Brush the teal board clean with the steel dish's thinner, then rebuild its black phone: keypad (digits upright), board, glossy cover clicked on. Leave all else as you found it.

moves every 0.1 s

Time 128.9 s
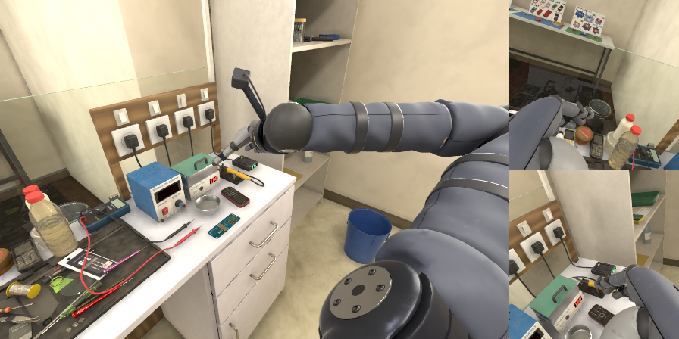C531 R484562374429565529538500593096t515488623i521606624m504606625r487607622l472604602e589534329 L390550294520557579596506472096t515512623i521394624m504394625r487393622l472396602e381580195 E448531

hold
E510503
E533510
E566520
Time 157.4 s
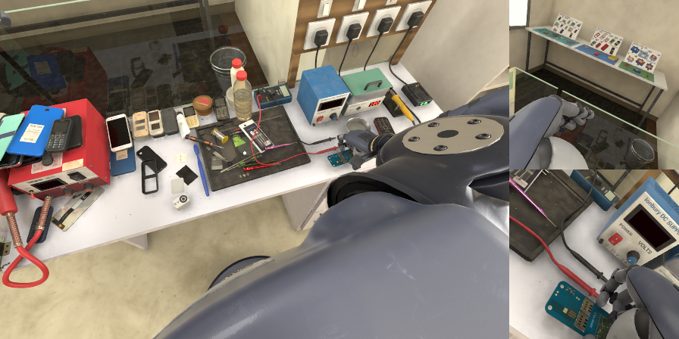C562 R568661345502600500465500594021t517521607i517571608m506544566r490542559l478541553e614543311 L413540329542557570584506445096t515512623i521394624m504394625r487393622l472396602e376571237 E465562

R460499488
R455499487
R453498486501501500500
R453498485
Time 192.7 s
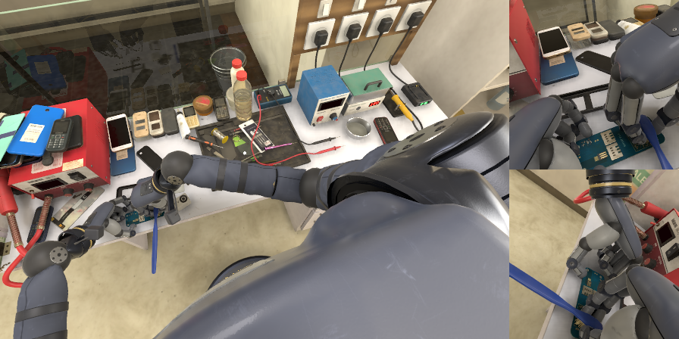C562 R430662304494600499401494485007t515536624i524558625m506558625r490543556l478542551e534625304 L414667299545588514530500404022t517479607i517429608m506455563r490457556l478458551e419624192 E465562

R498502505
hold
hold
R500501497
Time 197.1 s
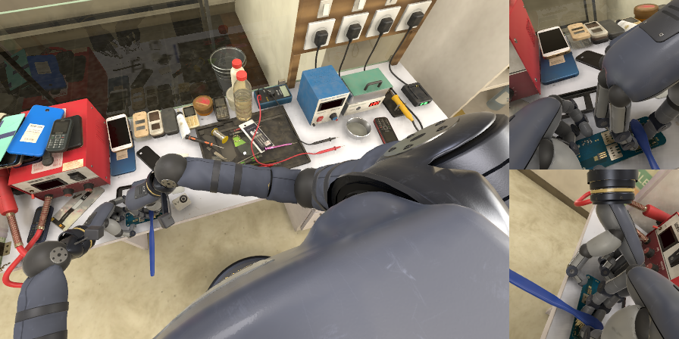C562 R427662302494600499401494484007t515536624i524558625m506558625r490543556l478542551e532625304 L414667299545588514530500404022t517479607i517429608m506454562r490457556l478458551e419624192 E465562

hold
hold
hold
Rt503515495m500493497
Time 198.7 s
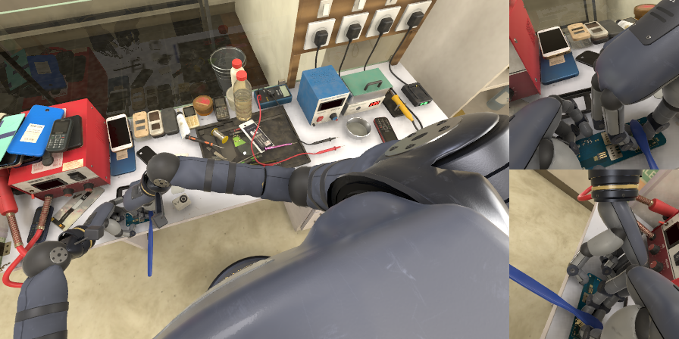C562 R427662302501600499401501485006t515536624i524557625m506558625r490543556l478542551e528624304 L414667299545588514529500404022t517479607i517429608m506454562r490457556l478458551e419624192 E465562

R502497498487500504500
R503498498485501505500e510500505
R504500497485501504500e511498509
R503502499491501503500e508498507
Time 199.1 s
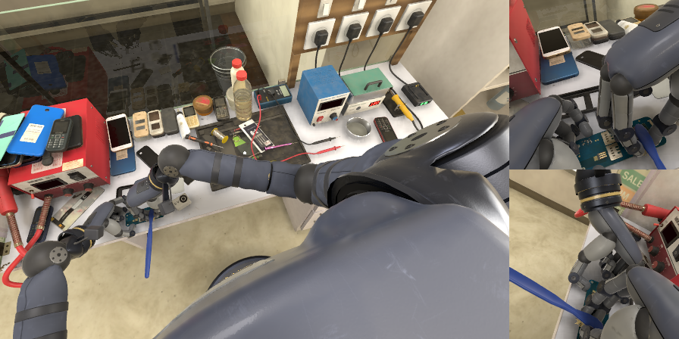C562 R428661300495598479401492486006t515536624i524557625m506558625r490543556l478542551e532623307 L414667299545588514529500404022t516479607i517429608m506454562r490457556l478458551e419624192 E465562

R501503500
R500503500499500500500
hold
hold
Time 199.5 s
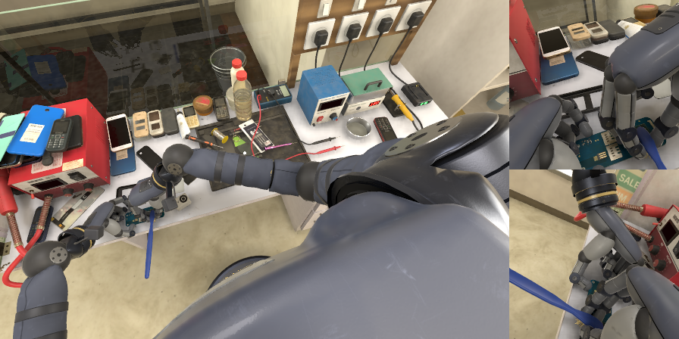C562 R428662300494597476401490487006t515536624i524557625m506558624r490543556l478542551e533623307 L414667299545588514529500404022t516479607i517429608m506454562r490457556l478458551e419624192 E465562

Lt501490497
hold
hold
R500497500
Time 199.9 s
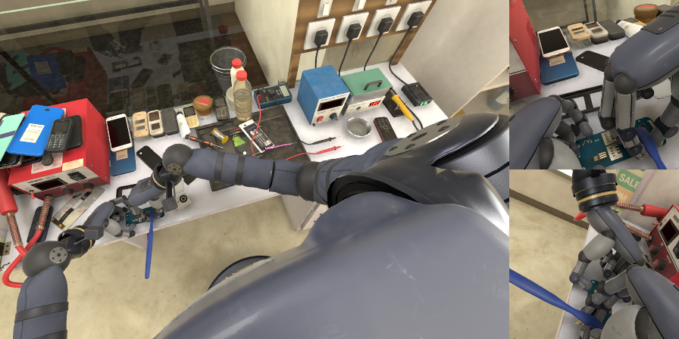C562 R428662300494597476401490487006t515536624i524557625m506558624r490543556l478542551e533623307 L414667299545588514529500404022t517479607i517429608m506454562r490457556l478458551e419624192 E465562

R500492501
R502486506501500500500
R505483513502499500500
R510485527503498500500
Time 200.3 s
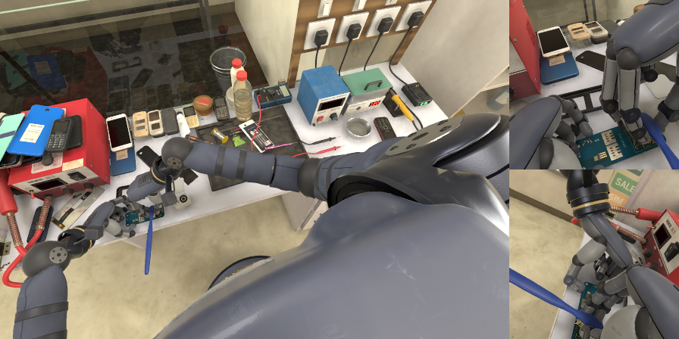C562 R429656302494597477401491486006t515536624i524557625m506558625r490543556l478542551e534622310 L414667299545588514529500404022t517479607i517429608m506454562r490457556l478458551e419624192 E465562

R514489539505497500500
R517493546506497500500
R519496549506497500500
R519499549507496500500
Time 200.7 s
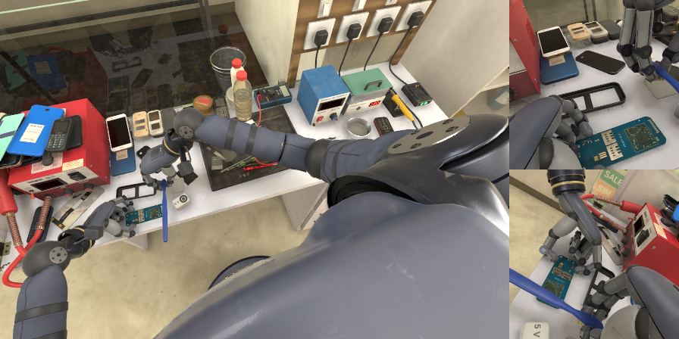C562 R437653322495599486402492481006t515536624i524557625m506558625r490543556l478542551e539617319 L414667299545588514529500404022t517479607i517429608m506454562r490457556l478458551e419624192 E465562

R519501550507496500500
R519504549506496499500
R518507548506497499500
R516511541506497500500
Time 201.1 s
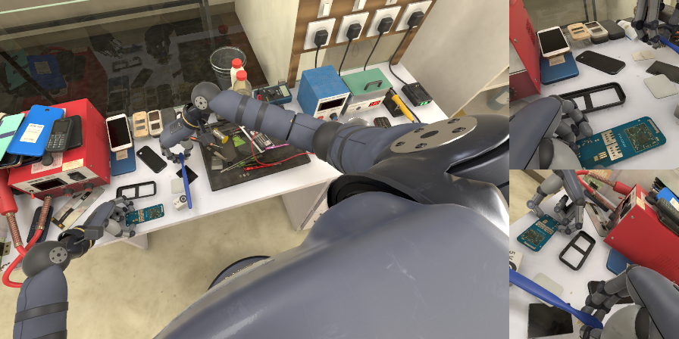C562 R445655344496600495403495475006t515536624i524557625m506558625r490543556l478542551e543611326 L414667299545588514529500404022t517479607i517429608m506454562r490457556l478458551e419624192 E465562

R512514532505498500500
R507515519503499500500
R503514508
R501510501
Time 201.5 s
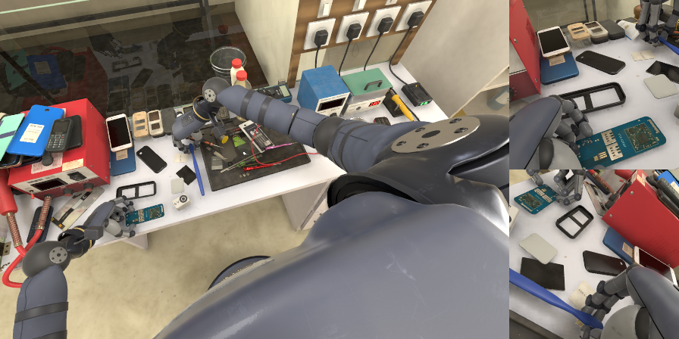C562 R449661354496600500404496472006t515536624i524557625m506558625r490543556l478542551e543610327 L414667299545588514529500404022t517479607i517429608m506454562r490457556l478458551e419624192 E465562

R500505500
R500503500
Rt504524490m499491496
hold
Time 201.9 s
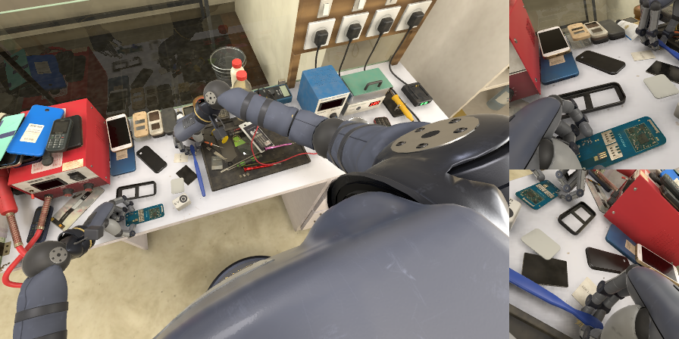C562 R449662354496600500404496472006t515536624i524557625m506558625r490543556l478542551e543610327 L414667299545588514529500404022t517479607i517429608m506454562r490457556l478458551e419624192 E465562

hold
Rt502512496i498493497m500495498
Rt500499500i500499500m501500500
Rt500498500i500501500m500501500
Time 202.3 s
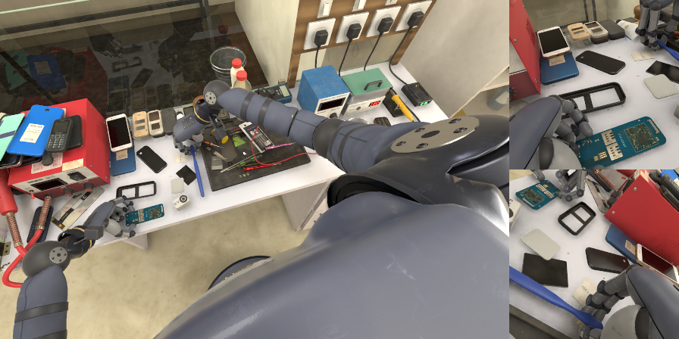C562 R449662354496600500404496472008t515535624i524557625m506558625r490543556l478542551e543610327 L414667299545588514529500404022t517479607i517429608m506454562r490457556l478458551e419624192 E465562

Rt500498500i500503500m500503500
Rt500498500m500503500
Ri500502500
hold
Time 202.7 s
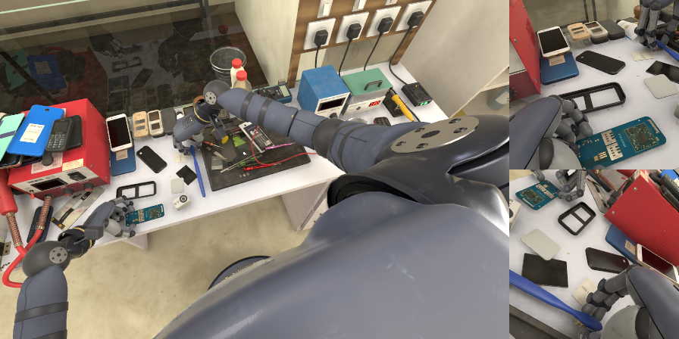C562 R449662354496600500404496472013t515533624i524560625m506561625r490543556l478542551e543610327 L414667299545588514529500404022t517479607i517429608m506454562r490457556l478458551e419624192 E465562

Lt502490497
R500499500502499501500
R500498499505496503500
R501498499505496503500i500501500r500498503l500499503
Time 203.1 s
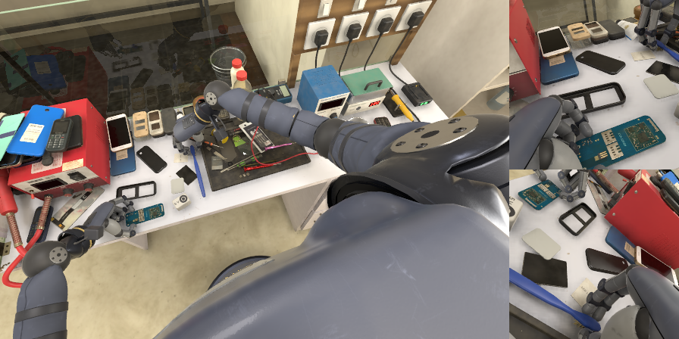C562 R449662354493600503405495470014t515532624i524561625m506562625r490543556l478542551e544611327 L414667299545588514529500404022t518479607i517429608m506454562r490457556l478458551e419624192 E465562

Rt500499500r500499503
R500500500m500501500r500498506l501498506
Ri500501500l501499503
hold
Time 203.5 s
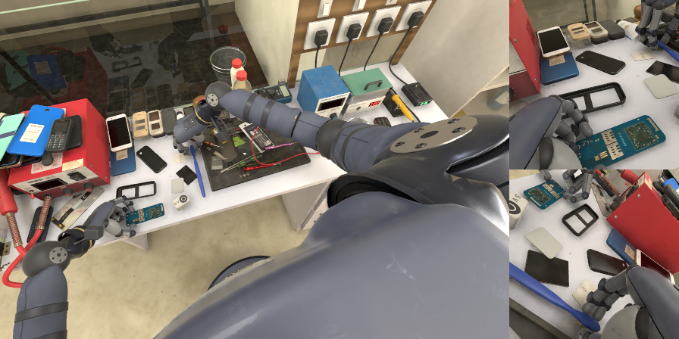C562 R449662354492600505405494468016t515531624i524562625m506562625r490541562l478539556e545611326 L414667299545588514529500404022t518479607i517429608m506454562r490457556l478458551e419624192 E465562

Rt500504500i499495500m500495500r500499504l500500504
Ri499495500m500495500
Rt500504500i500495500m500495500
Rt500501500i500499500m500499500
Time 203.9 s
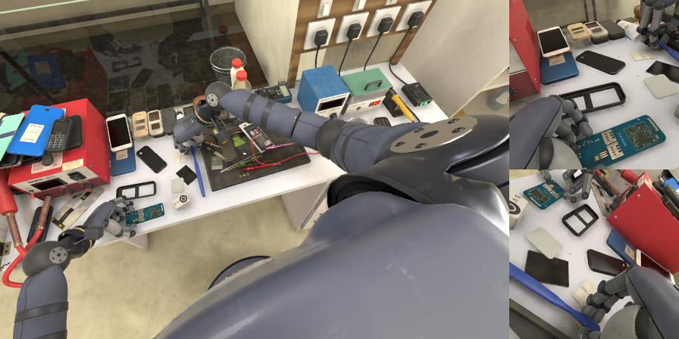C562 R449662354492600505405494468011t515533625i524559626m507559625r490540566l478539560e545611327 L414667299545588514529500404022t518479607i517429608m506454562r490457556l478458551e419624192 E465562

Rt501508498i499497499m500497499r500500499l501500499
Rt501515495i498493497m499494497r500500497l501500497
Rt502519493i498491497m499492496
Ri499491497r500500497l501500497
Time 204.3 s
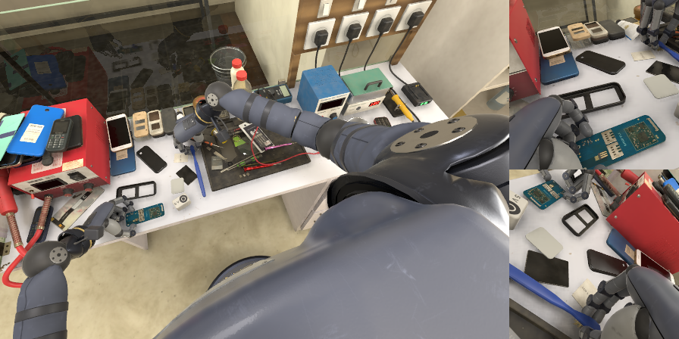C562 R449662354492600505405494468008t515535624i523558625m506558625r490540563l479540557e545611327 L414667299545588514529500404022t518479607i517429608m506454562r490457556l478458551e419624192 E465562

R500498500i499490497m500491496r500500497
R500493500l500500498
R498487497r500500497l500500498
R495483490
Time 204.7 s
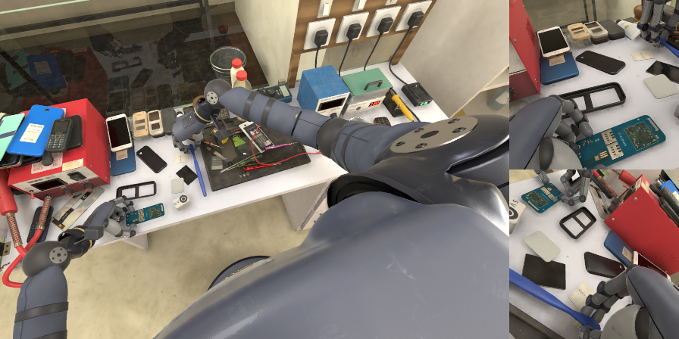C562 R449659353492600505405494468008t515535624i524558626m507558625r490540560l479540555e545610327 L414667299545588514529500404022t518479607i517429608m506454562r490457556l478458551e419624192 E465562

R491484479499501499500r500501497l500501498
R487487468498502499500
R483491459498503500500
R481495455498503500500r499501499l500501498
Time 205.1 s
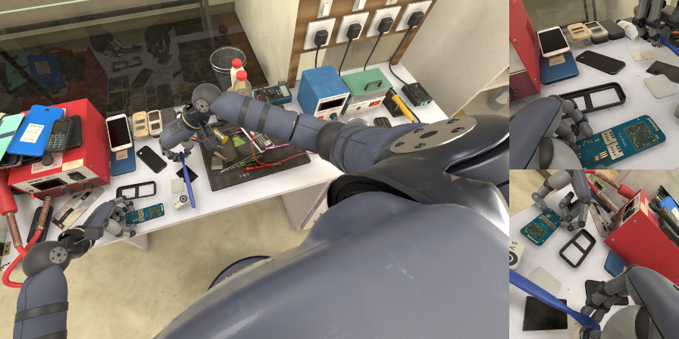C562 R443653340493600504404494471008t515535624i524558626m507558625r491540557l479541553e544612325 L414667299545588514529500404022t518479607i517429608m506454562r490457556l478458551e419624192 E465562

R480498455498503499500
R480500454498503499500
R480501454498503500500r500502499
R480504454498503500500 Lt499490497i501510496
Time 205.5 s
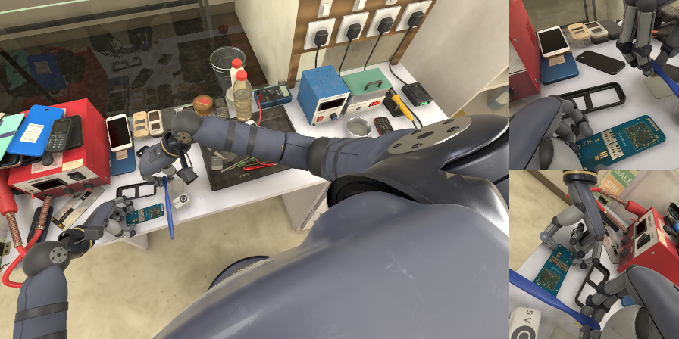C562 R434652319494600501403494476008t515535624i524558626m507558625r490542557l478541551e538617318 L414667299545588514529500404022t518479607i517429608m506454562r490457556l478458551e419624192 E465562

R481506458498503499500
R484508463498503499500
R489508474499502500500
R494507485
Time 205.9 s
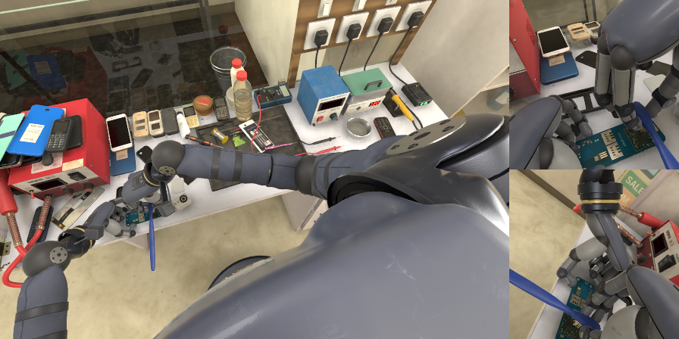C562 R428656304495600499402495480008t515535624i524558626m507558625r490543556l478541551e531622310 L414667299545588514529500404022t517479607i517429608m506454562r490457556l478458551e419624192 E465562

R498505494
hold
hold
hold
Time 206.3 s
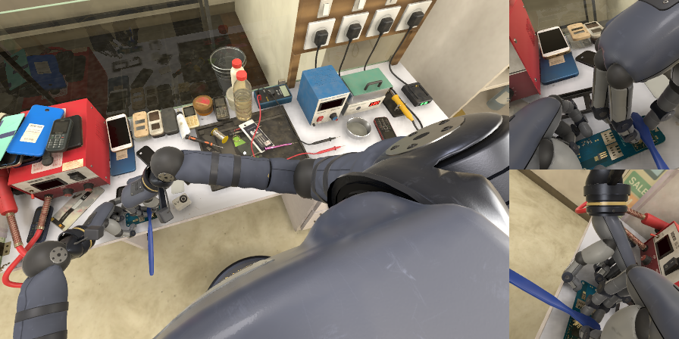C562 R427657302495600499402495480008t515535624i524558626m507558625r490543556l478541551e531622309 L414667299545588514529500404022t517479607i517429608m506454562r490457556l478458551e419624192 E465562

R499503501499501498500
R498507502498501497500
R498508503498500497500
R498508502498500497500
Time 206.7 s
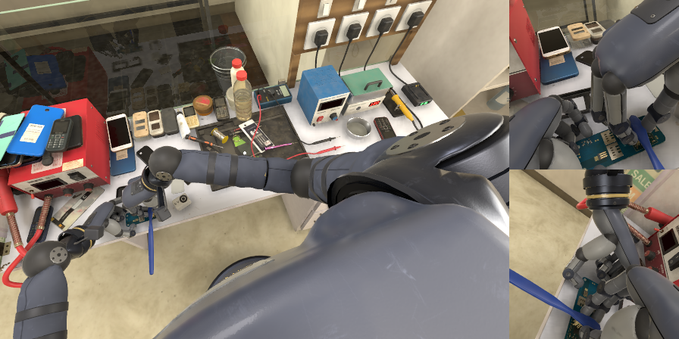C562 R427659303498600497402498481008t515535624i524558626m507558625r490543556l478541551e529622309 L414667299545588514529500404022t517479607i517429608m506454562r490457556l478458551e419624192 E465562

R499507500499500498500
R500505500
hold
hold
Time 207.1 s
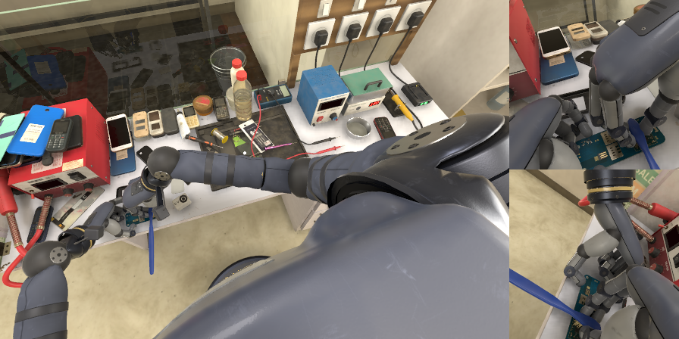C562 R426661303500600496402499481008t515535624i524558626m507558625r490543556l478541551e528622309 L414667299545588514529500404022t517479607i517429608m506454562r490457556l478458551e419624192 E465562

hold
hold
hold
R499503504
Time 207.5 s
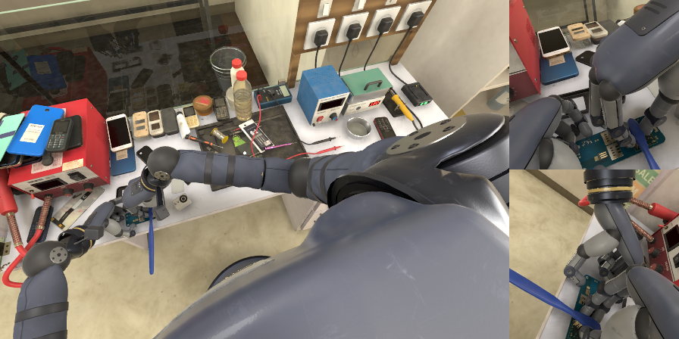C562 R426661303500600496402499481008t515535624i524557626m507558625r490543556l478541551e528622309 L414667299545588514529500404022t517479607i517429608m506454562r490457556l478458551e419624192 E465562

R497503507
R498503504
R500503498
R503502494
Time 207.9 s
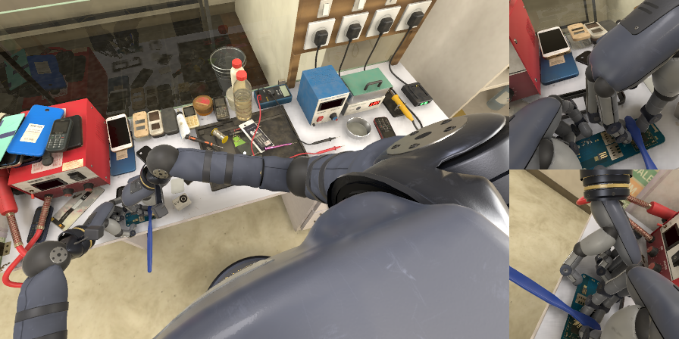C562 R425661304500600496402499481008t515535624i524557626m507558625r490543556l478541551e527621309 L414667299545588514530500404022t517479607i517429608m506454562r490457556l478458551e419624192 E465562

R504502493
R502503498t504518494
R501503504
R499503507
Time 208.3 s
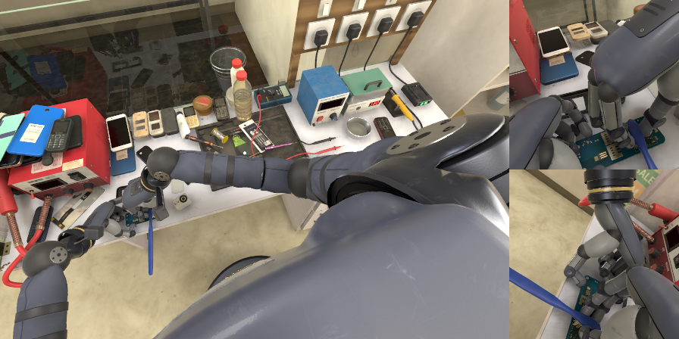C562 R426661303500600496402499481008t516535624i524557626m507558625r490543556l478541551e528622309 L414667299545588514529500404022t517479607i517429608m506454562r490457556l478458551e419624192 E465562

R498503508
R499503502
R501502496
R502502494
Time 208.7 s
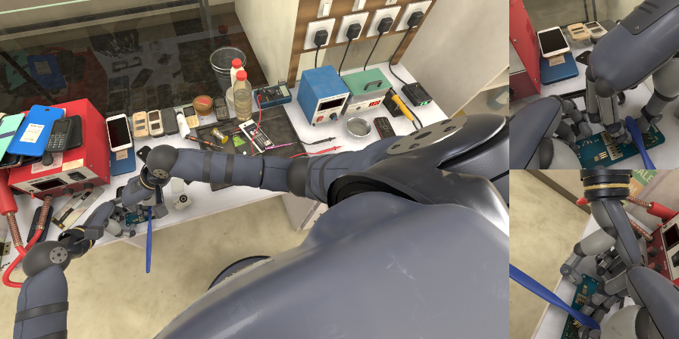C562 R425661304500600496402499481008t516535624i524557626m507557625r490543556l478541551e527621309 L414667299545588514529500404022t517479607i517429608m506454562r490457556l478458551e419624192 E465562

R503503494
R503503498
R501503504
R499503507
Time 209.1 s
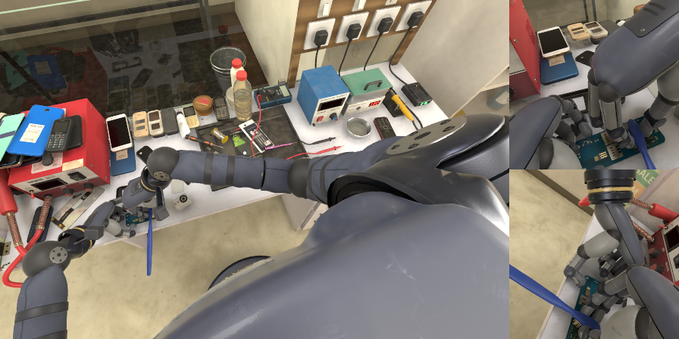C562 R426661303500600496402499481008t517535624i524558626m507557625r490543556l478541551e528622309 L414667299545588514529500404022t517479607i517429608m506454562r490457556l478458551e419624192 E465562

R499503507t501518494i498490496
R500503501
R501502496
R503502494
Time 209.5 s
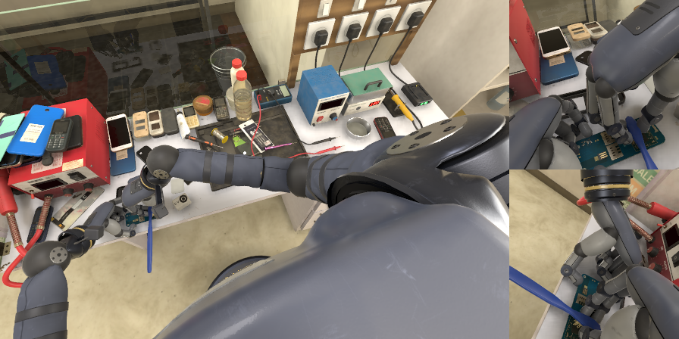C562 R425661303500600496402499481008t515534624i524557625m507557625r490543556l478541551e528621309 L414667299545588514529500404022t517479607i517429608m506454562r490457556l478458551e419624192 E465562

R504503494
R503503499
R501503504
R499503507
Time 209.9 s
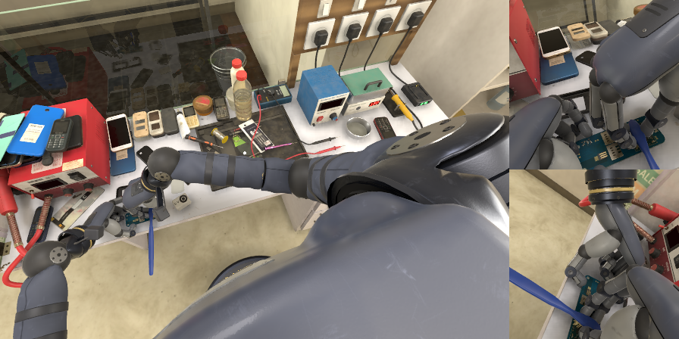C562 R426661303500600496402499481008t516534624i524557625m507557625r490543556l478541551e528622309 L414667299545588514529500404022t517479607i517429608m506454562r490457556l478458551e419624192 E465562

R499503507
R501503502
R502502497
R503503494
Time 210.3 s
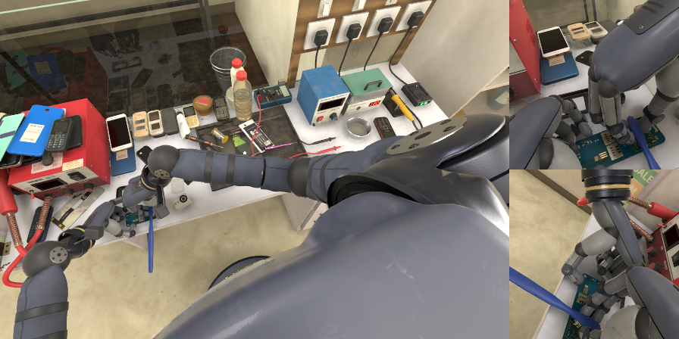C562 R426661303500600496402499481008t515534624i524557625m507557625r490543556l478541551e528621309 L414667299545588514529500404022t517479607i517429608m506454562r490457556l478458551e419624192 E465562

R504503493
R503503498
R501503505
R500503509
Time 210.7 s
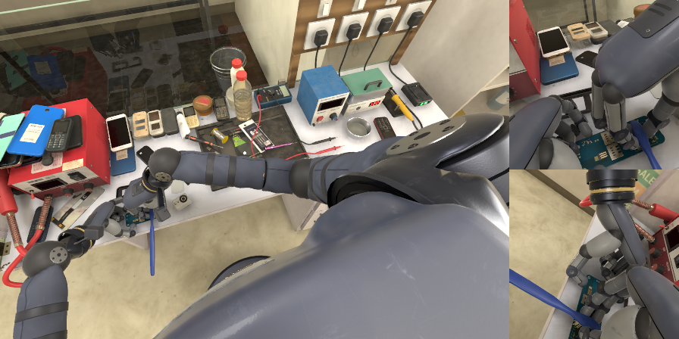C562 R427661303500600496402499481008t516534624i524557625m507557625r490543556l478541551e529622309 L414667299545588514529500404022t517479607i517429608m506454562r490457556l478458551e419624192 E465562

R500503508
R501502502
R502502497
R503503494
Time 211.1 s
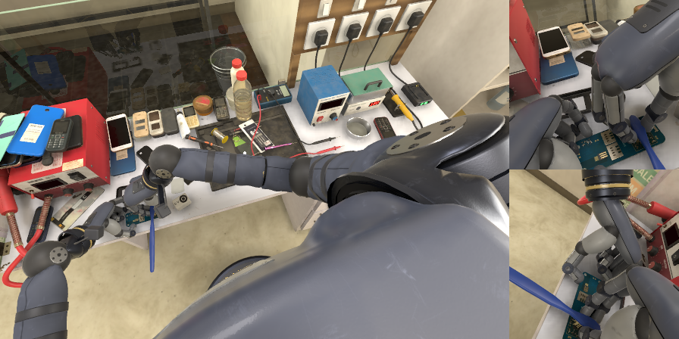C562 R427661304500600496402499481008t515534624i524557625m507557625r490543556l478541551e529622309 L414667299545588514529500404022t517479607i517429608m506454562r490457556l478458551e419624192 E465562

R504503493
R503503498
R501503505
R499503509
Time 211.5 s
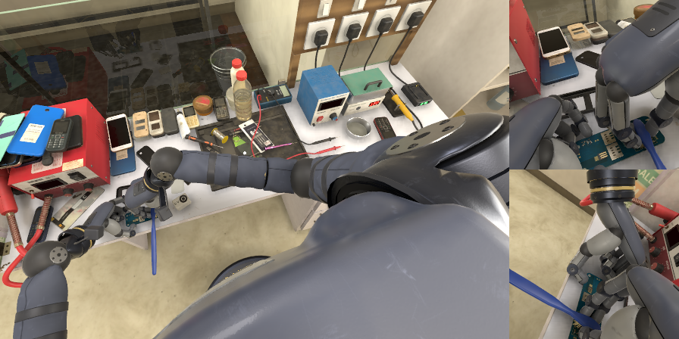C562 R427661303500600496402499481008t515534624i524557625m507557625r490543556l478541551e530622309 L414667299545588514529500404022t517479607i517429608m506454562r490457556l478458551e419624192 E465562

R499502509
R500502503
R502502497
R503502493m499493497
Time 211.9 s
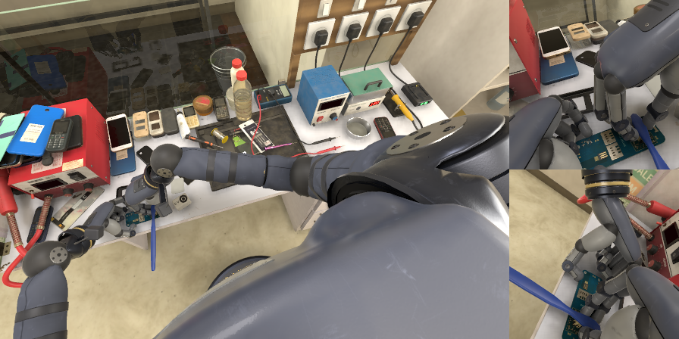C562 R427661304500600496402499481008t515534624i524557625m507557625r490543556l478541551e530621310 L414667299545588514529500404022t517479607i517429608m506454562r490457556l478458551e419624192 E465562

R504503493
R503503498
R501503505
R499502508 Lt499490496
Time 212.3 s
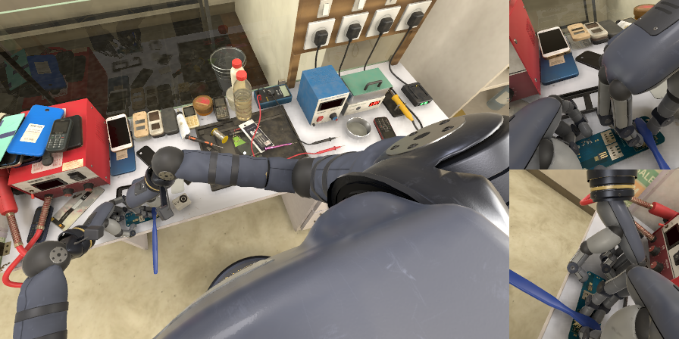C562 R428661303500600496402499481008t515534624i524557625m507557625r490543556l478541551e530622309 L414667299545588514529500404022t517479607i517429608m506454562r490457556l478458551e419624192 E465562

R500502508
R501502503
R502502497
R503502493
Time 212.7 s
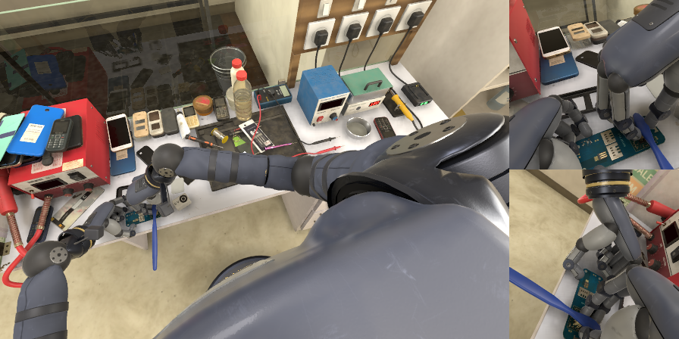C562 R428661304500600496402499481008t515534624i524557625m507557625r490543556l478541551e530621310 L414667299545588514530500404022t517479607i517429608m506454562r490457556l478458551e419624192 E465562

R504503493
R502503499t503519493
R500502505
R499502508
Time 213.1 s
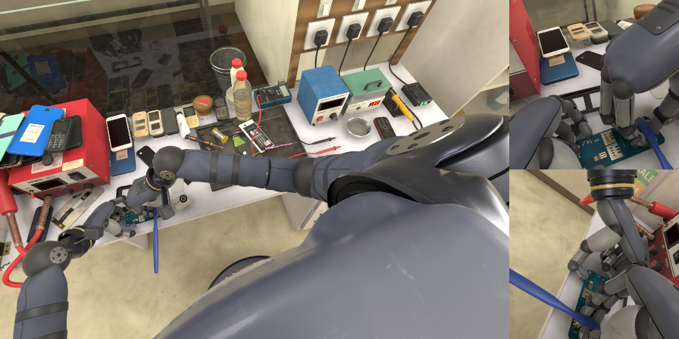C562 R429661304500600496402499481008t515534624i524557625m507557625r490543556l478541551e531622310 L414667299545588514530500404022t517479607i517429608m506454562r490457556l478458551e419624192 E465562

R499502508
R500502502
R501502497
R503502494e503504493
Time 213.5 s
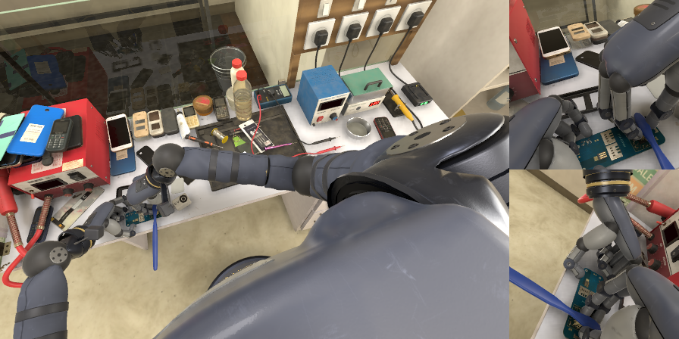C562 R428661304500600496402499481008t515534624i524557625m507557625r490543556l478541551e530621310 L414667299545588514530500404022t517479607i517429608m506454562r490457556l478458551e419624192 E465562

R504503493
R502503498
R500502505
R499502508
